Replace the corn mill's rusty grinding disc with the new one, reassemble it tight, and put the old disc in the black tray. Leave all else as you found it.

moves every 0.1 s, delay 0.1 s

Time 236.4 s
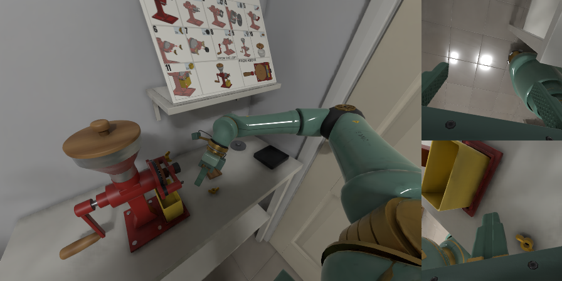C534 R490597328450579465517549586000e587544331 L374572209501600500582499557110e409495149 E466534

R489488500486505513500
R489487501486504513500
R491486502485504513500
R492485503485504513500
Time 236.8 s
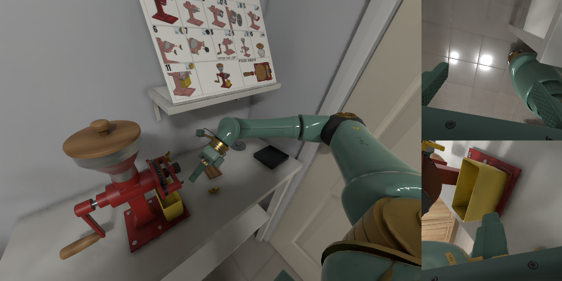C534 R485593328436562455512566574000e588547330 L374572209501600500582499557110e409495149 E466534

R493484504485503512500
R494484505485503512500
R495484506485503512500
R496483507485502512500
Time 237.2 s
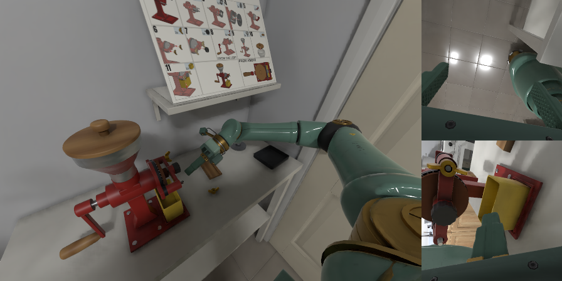C534 R482585330423535447501584555000e588554329 L374572209501600500582499557110e409495149 E466534

R497482508484501512500e495509501
R497483508485501512500
R497484507486501511500
R492487501489500508500
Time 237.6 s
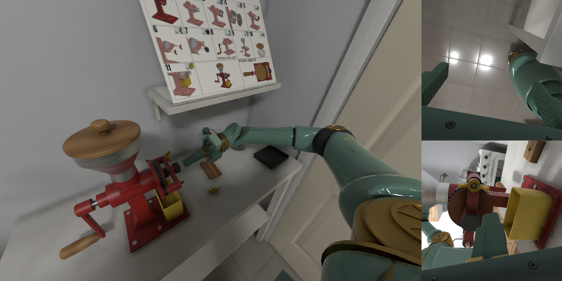C534 R481578334419512443488592538000e587557329 L374572209501600500582499557110e409495149 E466534

R484492492494500505500
R480496487497500502500
R481499486
R487500490
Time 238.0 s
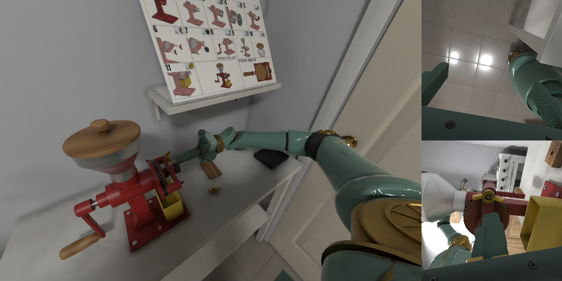C534 R474575331418499443480594527000e582561331 L374572209501600500582499557110e409495149 E466534

R494500495
hold
hold
R500506502
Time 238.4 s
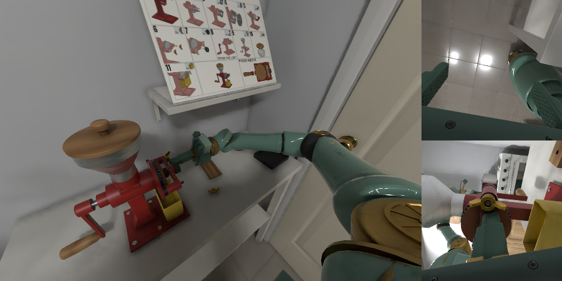C534 R471575329418499443480594527000e581561331 L374572209501600500582499557110e409495149 E466534

R498512504
R495512508
R492507512
R488500517
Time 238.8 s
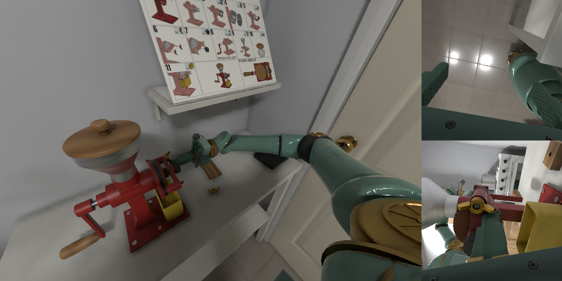C534 R470579332418499443480594527000e577564332 L374572209501600500582499557110e409495149 E466534

R486493521
R488487517e485492506
R494483509
R500477500
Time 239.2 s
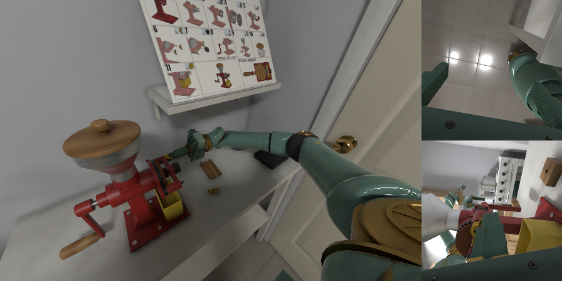C534 R465576339418499443480594527000e571561334 L374572209501600500582499557110e409495149 E466534

R505474494
R508478490
R510487487
R513498482
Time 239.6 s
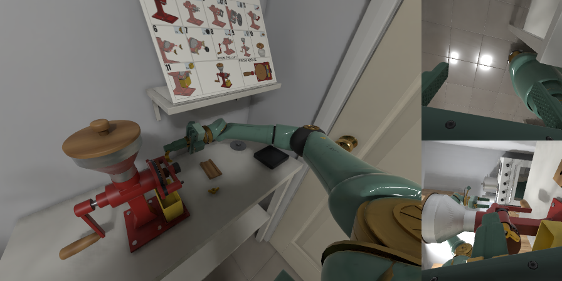C534 R467567336418500443481594527000e576558333 L374572209501600500582499557110e409495149 E466534

R515507479
R512512482
R507516489
R501522499
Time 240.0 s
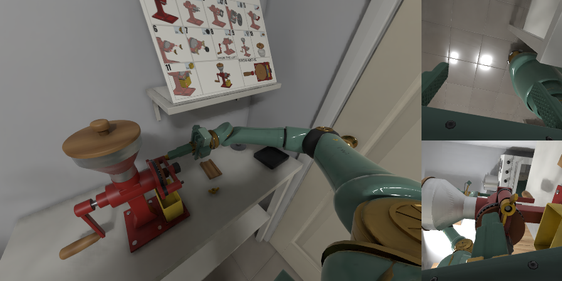C534 R472570329418499443480594527000e582559331 L374572209501600500582499557110e409495149 E466534

R497526506500500500500
R493521510
R491512513
R488501517e482499506
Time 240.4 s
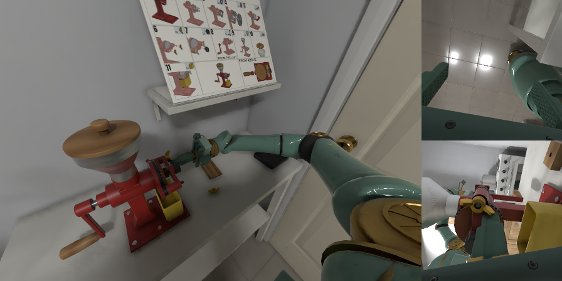C534 R471578331418499443480594527000e579563331 L374572209501600500582499557110e409495149 E466534

R486493520e480494507
R488486517
R493483510
R500478501
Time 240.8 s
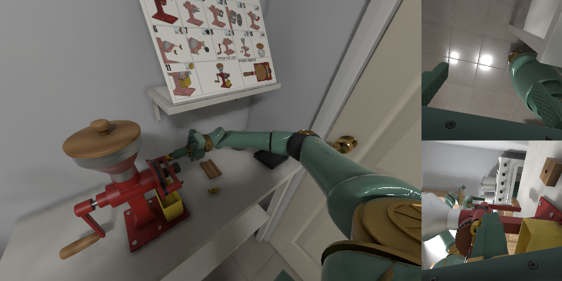C534 R465576339418499443480594527000e571561334 L374572209501600500582499557110e409495149 E466534

R505474494
R508478490
R510487487
R513498482
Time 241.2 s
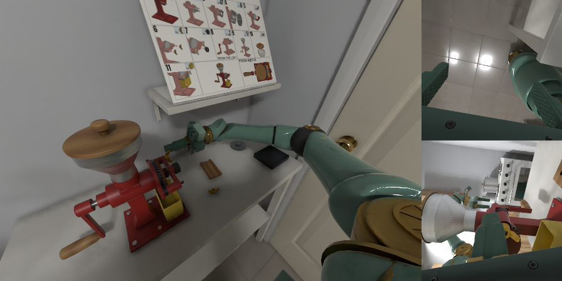C534 R467567336418499443481594527000e576558333 L374572209501600500582499557110e409495149 E466534

R515507479
R512512482
R507516490
R501522499
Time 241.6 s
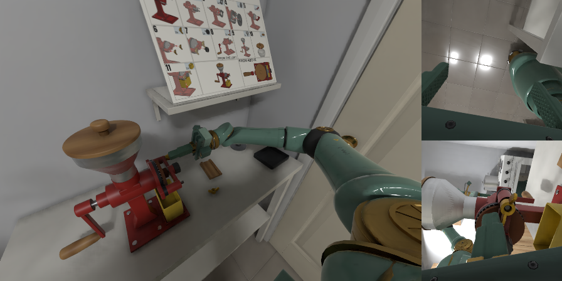C534 R472569330417499444480594527000e582559331 L374572209501600500582499557110e409495149 E466534

R497526506
R493521510
R491511513
R488500517
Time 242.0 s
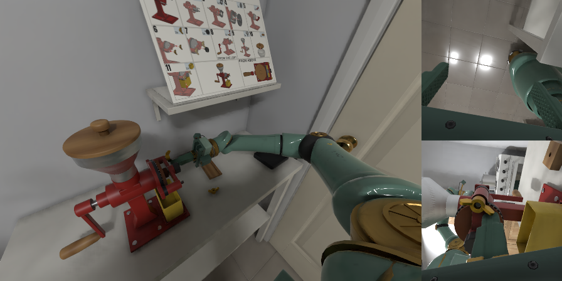C534 R470579332418499443480594527000e577563332 L374572209501600500582499557110e409495149 E466534

R486493520
R488487517
R493483510e493489505
R500477501
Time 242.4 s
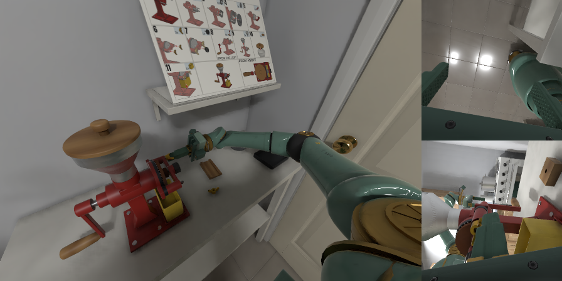C534 R465576339418499443480594527000e571561334 L374572209501600500582499557110e409495149 E466534

R505474494
R508478490
R510488486
R513498482
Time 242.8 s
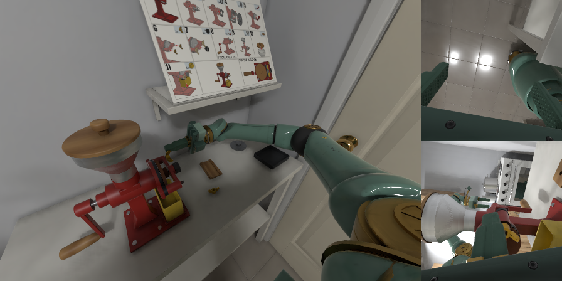C534 R467567337418499443480594527000e575558334 L374572209501600500582499557110e409495149 E466534

R515507479
R512512483
R507516490
R501521499
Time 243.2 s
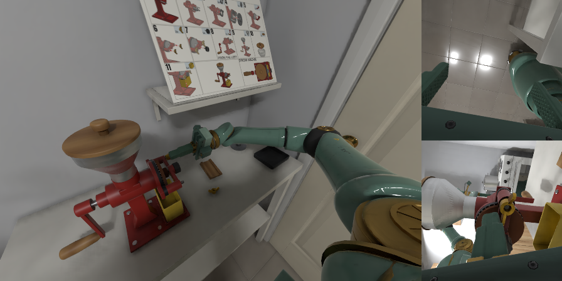C534 R472570329418499443480594527000e582559331 L374572209501600500582499557110e409495149 E466534

R497525506
R493521510
R491512513
R488501517
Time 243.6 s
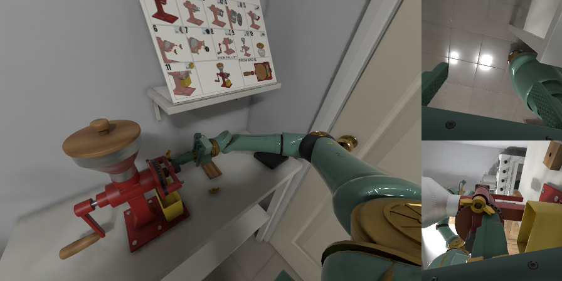C534 R471578331418499443480594527000e579562331 L374572209501600500582499557110e409495149 E466534

R486492520
R488487517
R493483510
R500478501e503487502
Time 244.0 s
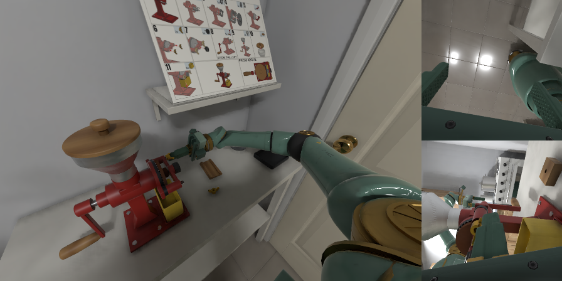C534 R466576339418499443480594527000e571562334 L374572209501600500582499557110e409495149 E466534

R505473494
R508478490
R510488486
R513499482
